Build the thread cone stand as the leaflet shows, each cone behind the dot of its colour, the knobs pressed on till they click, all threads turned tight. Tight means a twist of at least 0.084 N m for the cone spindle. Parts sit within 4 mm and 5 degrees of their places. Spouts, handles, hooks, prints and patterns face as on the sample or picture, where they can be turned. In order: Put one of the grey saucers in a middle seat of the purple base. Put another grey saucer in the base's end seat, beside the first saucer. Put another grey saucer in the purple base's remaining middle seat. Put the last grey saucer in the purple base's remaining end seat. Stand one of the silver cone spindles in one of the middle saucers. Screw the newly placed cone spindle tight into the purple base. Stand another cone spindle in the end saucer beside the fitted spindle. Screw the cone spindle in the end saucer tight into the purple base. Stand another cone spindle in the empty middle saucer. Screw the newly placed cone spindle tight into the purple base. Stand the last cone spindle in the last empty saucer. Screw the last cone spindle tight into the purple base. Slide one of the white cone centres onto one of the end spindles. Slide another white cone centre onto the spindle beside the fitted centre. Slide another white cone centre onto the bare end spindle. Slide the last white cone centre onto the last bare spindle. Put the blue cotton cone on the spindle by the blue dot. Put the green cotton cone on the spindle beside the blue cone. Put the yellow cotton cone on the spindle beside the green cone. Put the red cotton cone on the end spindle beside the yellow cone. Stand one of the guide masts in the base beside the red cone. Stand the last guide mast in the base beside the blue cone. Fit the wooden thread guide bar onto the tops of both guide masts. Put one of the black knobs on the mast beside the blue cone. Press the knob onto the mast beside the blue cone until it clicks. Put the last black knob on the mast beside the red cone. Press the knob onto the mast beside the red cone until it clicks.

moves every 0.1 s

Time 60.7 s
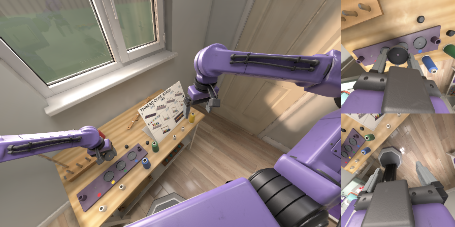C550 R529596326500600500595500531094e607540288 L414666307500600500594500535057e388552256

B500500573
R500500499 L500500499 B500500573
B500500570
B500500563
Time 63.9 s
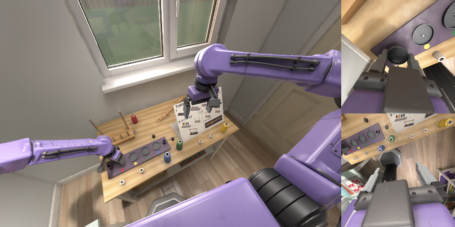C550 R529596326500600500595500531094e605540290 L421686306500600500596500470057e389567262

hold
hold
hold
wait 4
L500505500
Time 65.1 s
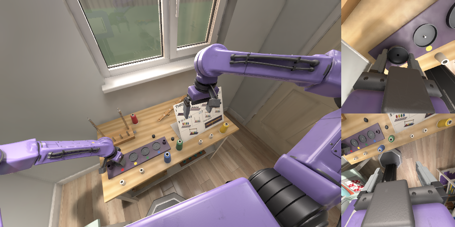C550 R529596326500600500595500531094e605540290 L421691306500600500595500470057e390570264

L500513500
L500508500501500500500
hold
hold
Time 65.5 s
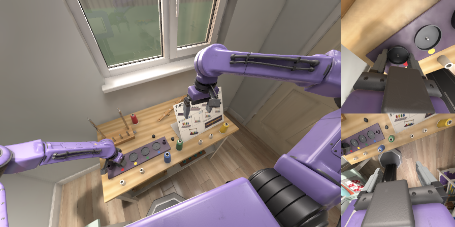C550 R529596326500600500595500531094e605540290 L421694306500600500595500470057e391572265

hold
L500502500
L500504500
L500504500
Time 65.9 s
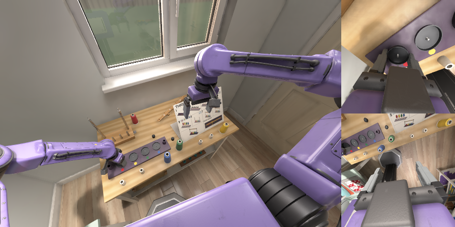C550 R529596326500600500595500531094e605540290 L421695306500600501595500470057e391573265

L500503500500500500511
hold
hold
hold
hold
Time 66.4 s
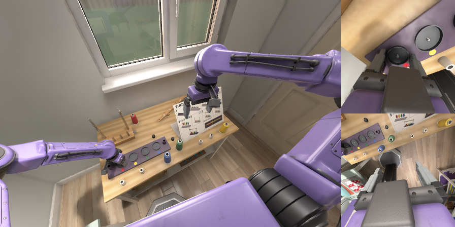C550 R529596326500600500595500531094e605540290 L421695306500600500595500470068e391573265

hold
L500493500e496498496
L500485500
L499470501500498500500
L497459503500494500500
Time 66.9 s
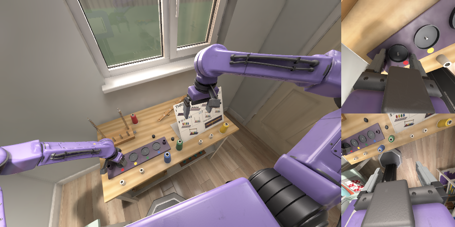C550 R529596326500600500595500531094e605540290 L421693306500600501595500470068e390571264

L487452512500482500500e492471484
L478453522499469500500e494476486
L471458529499458500500e497481490
L468465533499454499464
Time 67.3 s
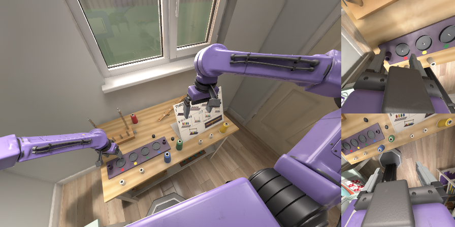C550 R529596326500600500595500531094e605540291 L416677311500600501600500492068e387562259

L470475531500456500500
L474485526500462500500
L482492519500472500500
L487497513500481500500
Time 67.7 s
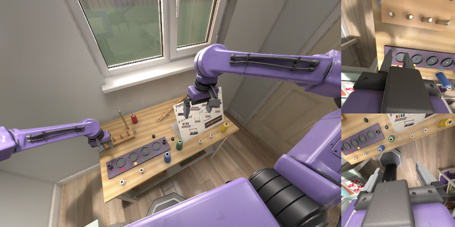C550 R529596326500600500595500531094e605540290 L407669321500600500591500540032e389559260

L489499511500484500500
L486501513500481500500e503506505
L480503520500471500500e505511509
L474506526500462500500e508516513
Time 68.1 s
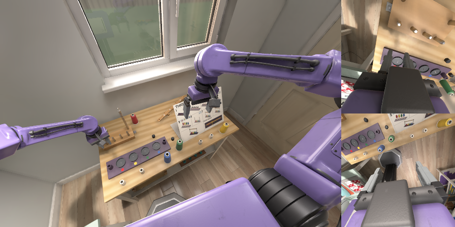C550 R529596326500600500595500531094e605540290 L402669325500600500580500560032e390561262

L471509530500458500500e513518517
L472510529500459500500e513522518
L477509524501467500500e511520515
L484507516501477501500e507516510
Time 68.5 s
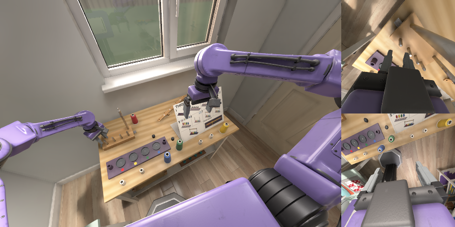C550 R529596326500600500595500531094e605540290 L392672335501600499540500591032e394568267

L491504509501487501500
hold
hold
hold
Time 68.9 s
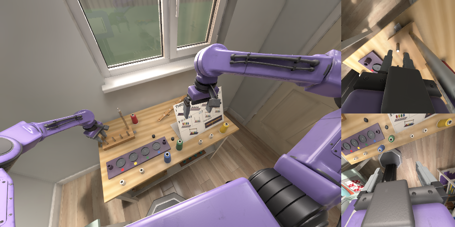C550 R529596326500600500595500531094e605540290 L390673338500600500530500596032e395570269

hold
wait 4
L500505500
L499512499
L499524499
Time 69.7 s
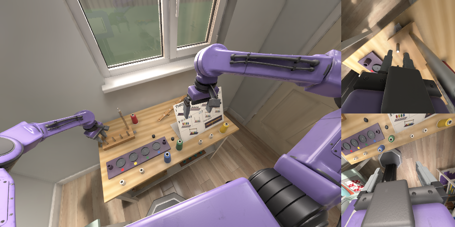C550 R529596326500600500595500531094e605540290 L390675338500600500530500595032e396571269

L499531500
L500531500
L500524500
L500514500500500500500
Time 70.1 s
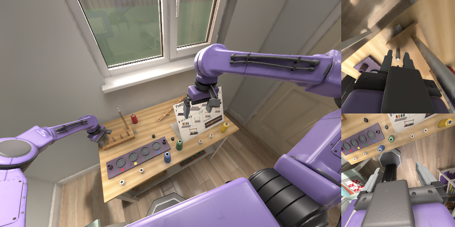C550 R529596326500600500595500531094e605540290 L390684337500600500530500595032e398578271

hold
hold
hold
L500500500500500500468
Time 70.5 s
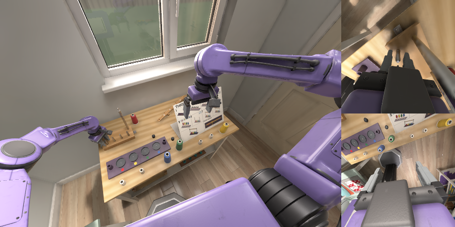C550 R529596326500600500595500531094e605540290 L390686337500600500530500595032e398580272

hold
hold
hold
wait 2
L500494500
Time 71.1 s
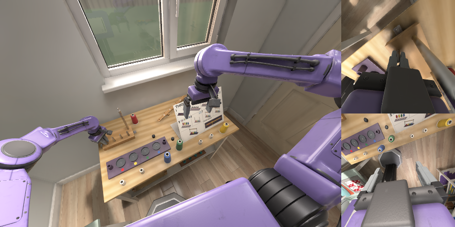C550 R529596326500600500595500531094e605540290 L390686338500600500530500595011e398580271

L500487500
L501474499
L505465498500497500500
L519463492500487500500e498461494
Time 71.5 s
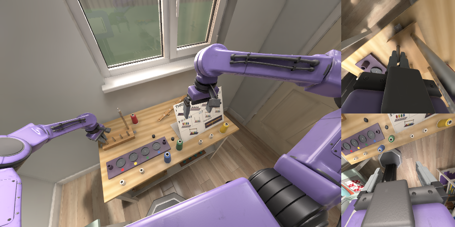C550 R529596326500600500595500531094e605540290 L391677337500600500528500596011e397574270

L535468485500476500500e504455494
L548477478499467500500e512455497
L554483475499464500500
L550490476499466499500
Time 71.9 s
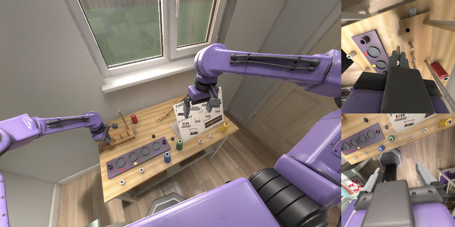C550 R529596326500600500595500531094e605540290 L404670332500600500498500600011e400559269

L542494480500470499500
L529498486500479499500
L519499491500486500500
L517501492499487500500
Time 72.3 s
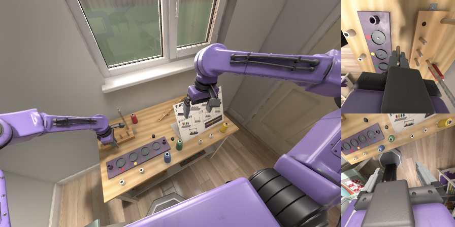C550 R529596326500600500595500531094e605540290 L416668326500600500468500595011e407551271

L522502490500484500500
L534506485500477500500
L544509481500471500500
L548513479500468500500
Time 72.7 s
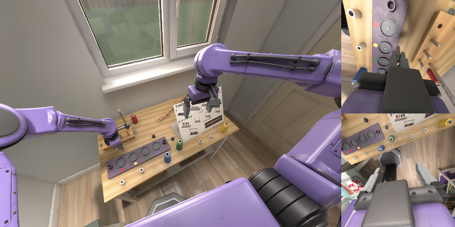C550 R529596326500600500595500531094e605540290 L427671321500600500444500583011e416547273

L545516480500470500500e552495513
L534514484500476500500e544498510
L523511489500483500500e533500506
L512506494e518501503
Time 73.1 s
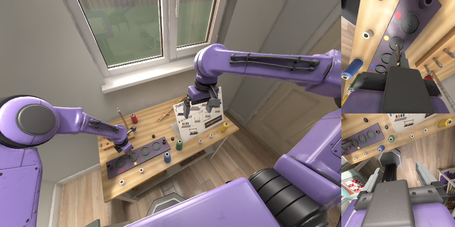C550 R529596326500600500595500531094e605540290 L438675316500600500424500565011e431546277

Le508501501
hold
hold
hold
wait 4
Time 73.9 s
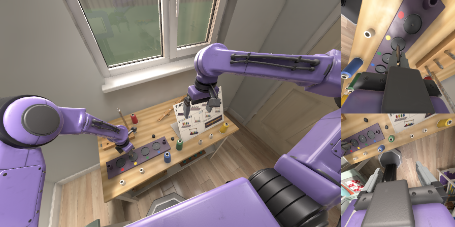C550 R529596326500600500595500531094e605540290 L439675316500600500423500563011e433546277

L500504500
L500508500
L500511500
L500512500
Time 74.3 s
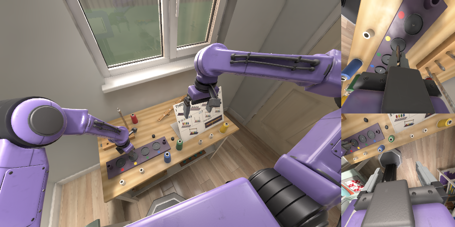C550 R529596326500600500595500531094e605540290 L439677315500600500423500563011e433547278

L500511501
L500510501
hold
L500503500
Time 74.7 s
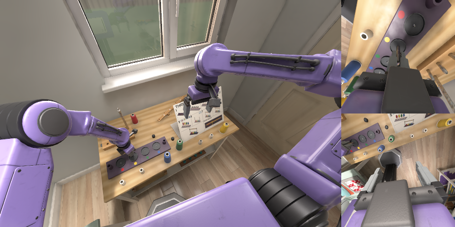C550 R529596326500600500595500531094e605540290 L439681316500600500423500564011e434550279

L500501500500499500500
hold
hold
hold
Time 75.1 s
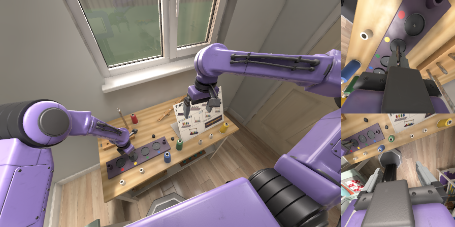C550 R529596326500600500595500531094e605540290 L439681316500600500422500563011e434550279

L500501500500523500500
L500501500500546500500
L500501500500564500500
L500501500500570500500e472507498
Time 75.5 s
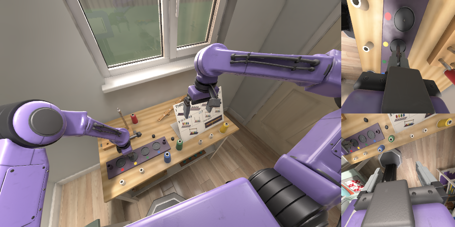C550 R529596326500600500595500531094e605540290 L439681316500600500462500593011e430551279

L501501500500572500500
L501501500500572500500
L501501500500572500500e470512496
L501501500500572500500
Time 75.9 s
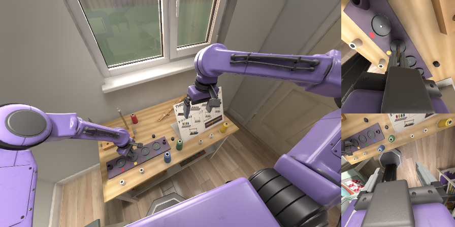C550 R529596326500600500595500531094e605540290 L439681316500600500543500591011e421553278

L500501500499572500500
L500501500499572500500e469517493
L500501500499572500500
L500501500500572500500
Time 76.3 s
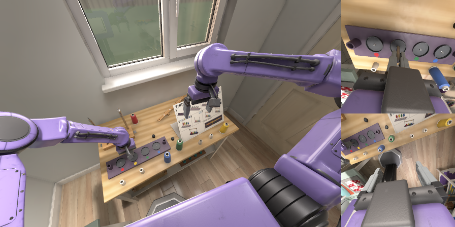C550 R529596326500600500595500531094e605540290 L439681316500600500595500530011e411558276

L500501500500572500500e474519492
L500501500500572500500
L500501500500572500500
L500501500500572500500e480519492
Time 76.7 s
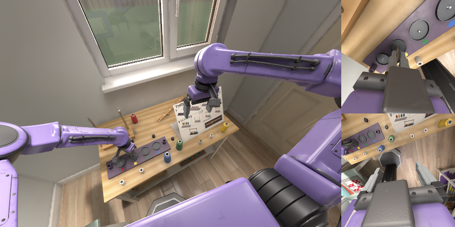C550 R529596326500600500595500531094e605540290 L439681316500600500586500450011e403563273

L500501500500572500500
L500501500500572500500
L500501500500572500500e486516493
L500501500500572501500
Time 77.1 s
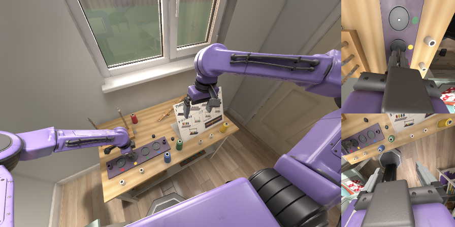C550 R529596326500600500595500531094e605540290 L439681316500600500522500402011e398569271

L500501500500572501500e488516493
L500501500500572500500
L500501500500572500500
L500501500500572500500e492512494
